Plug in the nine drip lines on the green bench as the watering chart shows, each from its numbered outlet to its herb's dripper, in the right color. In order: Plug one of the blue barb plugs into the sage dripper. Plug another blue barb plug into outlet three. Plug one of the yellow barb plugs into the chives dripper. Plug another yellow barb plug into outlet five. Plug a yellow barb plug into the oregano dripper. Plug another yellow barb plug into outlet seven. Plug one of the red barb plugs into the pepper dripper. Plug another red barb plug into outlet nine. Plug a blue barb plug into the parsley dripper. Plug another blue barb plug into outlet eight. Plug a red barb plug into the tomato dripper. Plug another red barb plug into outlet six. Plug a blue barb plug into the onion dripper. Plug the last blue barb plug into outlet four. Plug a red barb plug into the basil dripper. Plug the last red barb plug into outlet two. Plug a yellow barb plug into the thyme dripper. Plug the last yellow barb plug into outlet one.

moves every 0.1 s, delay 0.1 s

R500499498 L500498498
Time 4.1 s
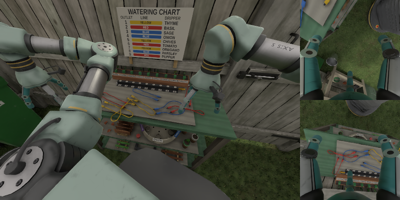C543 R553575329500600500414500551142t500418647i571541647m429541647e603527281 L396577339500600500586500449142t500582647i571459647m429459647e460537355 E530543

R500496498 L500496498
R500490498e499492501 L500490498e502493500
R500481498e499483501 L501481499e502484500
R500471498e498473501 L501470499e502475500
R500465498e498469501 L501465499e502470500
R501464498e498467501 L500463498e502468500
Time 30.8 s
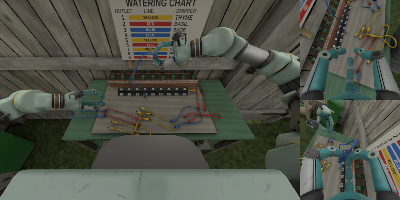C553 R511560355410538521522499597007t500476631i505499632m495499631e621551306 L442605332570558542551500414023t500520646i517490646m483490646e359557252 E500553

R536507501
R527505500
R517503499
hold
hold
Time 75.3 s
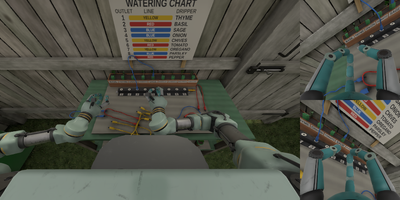C553 R515611356502514599600492499018t500466647i508504646m494503646e585610304 L430618351511522597599500489018t500534646i508495647m494497646e366579264 E500553

R472502509478505505500 L473500497501499500500
R477506502479493513500 L481503497
R489509495485480519500
R501511488492471521500 L498500498500500500500
R509511485497468521500
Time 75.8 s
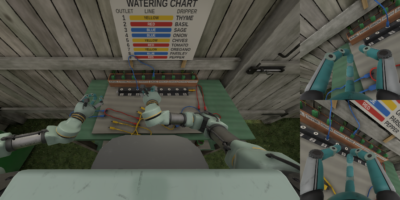C553 R508613358495536593600503504018t500466647i508504646m494503646e575614304 L423619350510522597599500490018t500534646i508495647m494497646e365573260 E500553

R511511483500468520500
R510510482502469518500
R510510481503469517500 L499499499
R510510481504469515500
R512511481504469514500
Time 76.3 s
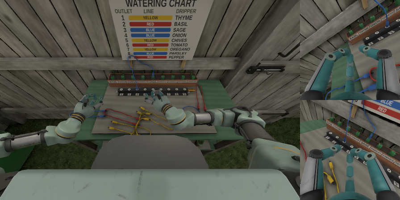C553 R508617353451528583587527542018t500466647i508504646m494503646e605599302 L422619350510522597599500489018t500534646i508495647m494497646e363573259 E500553

R512511480505470512500
R512512480505470511500
R511513479504471509500e525516457
R509513481504474506500e515528454
R508513483503478502500
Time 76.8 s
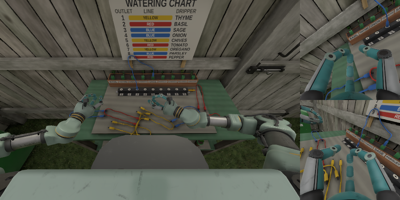C553 R511620345420512559559536572018t500466647i508504646m494503646e621595289 L422619350510522597599500489018t500534646i508495647m494497646e363573259 E500553

R507513486503481500500e492548449
R507513487502482498500e486547455
R506513484502479494500e489529475
R504512481503474488500e496503502
R499511481503473480500e503477529
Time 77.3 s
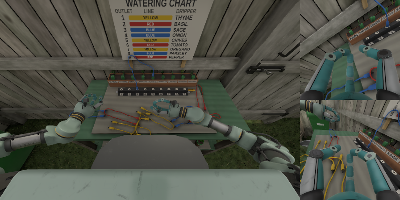C553 R513626340408513537539532586018t500466647i508504646m494503646e620609273 L422619350510522597599500489018t500534646i508495647m494497646e363573260 E500553

R494509484502475474500e505460547
R491508488501480470500
R489506491501484467500
R487505494500487462500
R484504497500488457500
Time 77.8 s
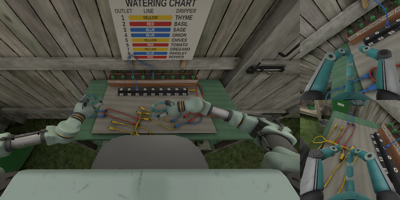C553 R509630333411544509520521596018t500466647i508504646m494503646e621598287 L422619350510522597599500489018t500534646i508495647m494497646e363573259 E500553

R481503500500490453500
R480502503500492451500
R479501505500493450500
R479501505499494449500
R479501505498495450500
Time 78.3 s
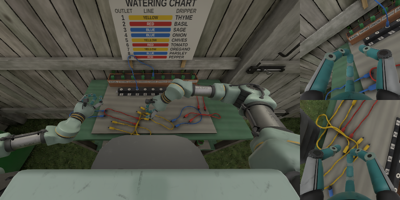C553 R503634333451587498517511598018t500466647i508504646m494503646e603578314 L422619350510522597599500490018t500534646i508495647m494497646e363573259 E500553

R480501504498496452500
R482500504497498457500
R485500503497498463500
R494504502498499474500
R502509500499499485500
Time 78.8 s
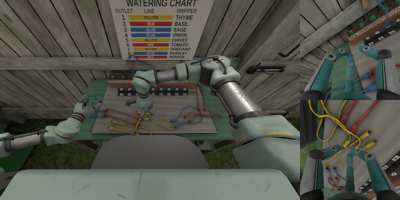C553 R498635335507600493517506598018t500466647i508504646m494503646e564558330 L422619350510522597599500490018t500534646i508495647m494497646e364573259 E500553

R508511499
R509509499
R507506499
hold
hold
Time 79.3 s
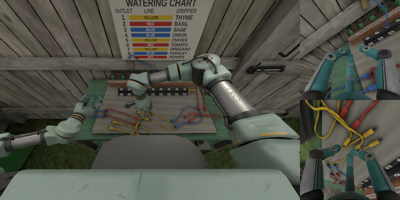C553 R499639335516598492517505598018t500466647i508504646m494503646e556557331 L422618350510522597599500489018t500534646i508495647m494497646e364573259 E500553

hold
hold
hold
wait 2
R501498500495506501500
R500498502489513503500
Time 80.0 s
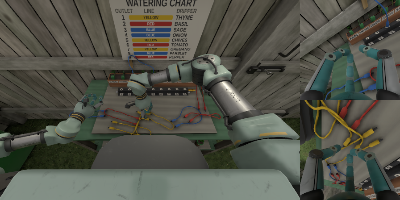C553 R500639335516598492517505598018t500466647i508504646m494503646e556557331 L422618350510522597599500489018t500534646i508495647m494497646e364573259 E500553

R501499504481523504500
R501499506476530505500
R501499506474535504500
R501499506473538503500
R501499505474540500500
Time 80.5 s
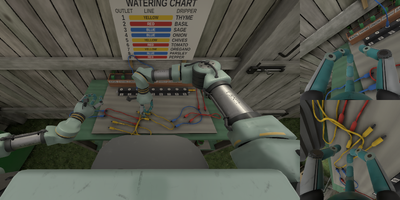C553 R499639336506594468542527586018t500466647i508504646m494503646e559563330 L422619350510522597599500489018t500534646i508495647m494497646e364573259 E500553

R501499505475541498500
R501499505477541496500
R501498505478542494500
R501498504479542492500
R501498504480542490500e515523492
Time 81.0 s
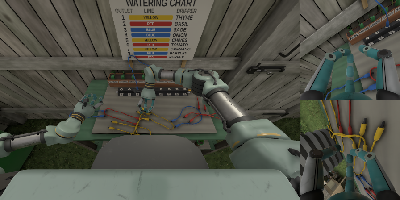C553 R498638338482580442578547541018t500466647i508504646m494503646e561572328 L422618350510522597599500489018t500534646i508495647m494497646e364573259 E500553

R501498504482543489500
R501498503483543487500
R500498503485543486500
R500497503485543485500
R499497503486543485500
